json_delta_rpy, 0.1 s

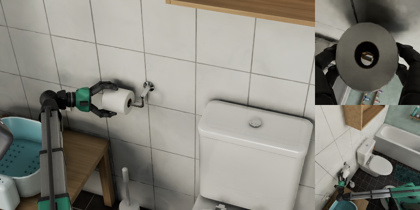R 476 784 734, 96 -20 -20, 25 26 93, 86, tips 18 -53 147, 18 50 148, -18 50 148, -18 -52 147. Camera 44 -753 2053, 28 70 -65, 91 -41 -4

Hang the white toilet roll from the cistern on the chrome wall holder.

{"arm": {"position": {"x": 6.2, "y": -6.0, "z": 0.0}, "grip": 0.57}}
